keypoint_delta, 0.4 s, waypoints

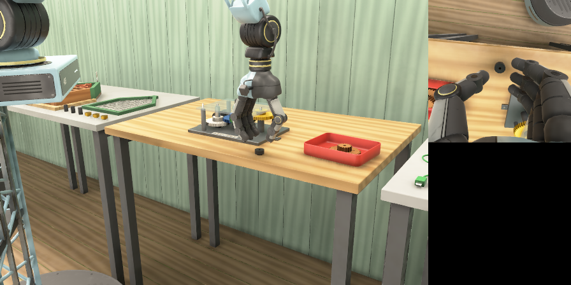R 118 322 1086, 0 100 0, -81 0 59, 40, tips 0 -33 176, 30 30 178, 0 31 178, -30 30 178. Base. Camera 387, -1 30 95, 100 3 0

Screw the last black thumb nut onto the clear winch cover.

R500541500499500499499501499t500500500i500500500r500500500 B500500500
